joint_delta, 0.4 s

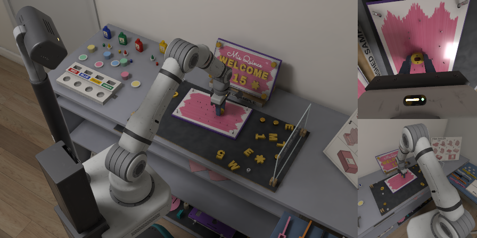R joints -14 50 93 0 37 -98, 628 137 37, 0 0 -100, -93 -37 0, 33. Torso joints 533. Base. Camera -318 -828 1487, 40 54 -74, 77 -63 -5

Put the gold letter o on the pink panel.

R500501500500499500515 B500500500
